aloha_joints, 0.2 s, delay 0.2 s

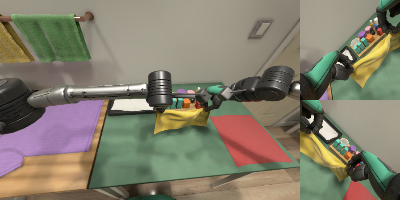R joints 90 92 -83 136 67 -59 40, 427 -271 942, -1 1 -100, 98 18 -1, 0, tips 17 45 121, 23 59 125, 5 56 124, -10 43 56, -22 42 51. L joints 90 18 -85 115 47 -93 84, 426 -78 941, 0 0 -100, -99 16 0, 0, tips 19 -50 120, 24 -61 126, 6 -52 123, -10 -43 56, -22 -42 51. Torso joints 227. Base. Head -5 36. Camera 150 -8 1281, 71 -7 -70, -9 -100 1
[1.569, 0.308, -1.476, 2.013, 0.818, -1.630, 1.472, 0.00, 0.019, -0.050, 0.120, 0.024, -0.061, 0.126, 0.006, -0.052, 0.123, -0.010, -0.043, 0.056, -0.022, -0.042, 0.051, 1.571, 1.601, -1.449, 2.373, 1.166, -1.029, 0.706, 0.00, 0.017, 0.045, 0.121, 0.023, 0.059, 0.125, 0.005, 0.056, 0.124, -0.010, 0.043, 0.056, -0.022, 0.042, 0.051, 0.227, 0.000, 0.000, 0.000, -0.087, 0.630]

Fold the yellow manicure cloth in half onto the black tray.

[1.573, 0.457, -1.467, 2.107, 0.840, -1.596, 1.431, 0.00, 0.019, -0.065, 0.112, 0.021, -0.044, 0.120, 0.005, -0.044, 0.119, -0.011, -0.042, 0.056, -0.021, -0.041, 0.051, 1.567, 1.466, -1.433, 2.392, 1.093, -1.114, 0.852, 0.00, 0.018, 0.064, 0.112, 0.021, 0.045, 0.120, 0.005, 0.045, 0.118, -0.010, 0.043, 0.056, -0.021, 0.041, 0.051, 0.227, 0.000, 0.000, 0.000, -0.087, 0.628]
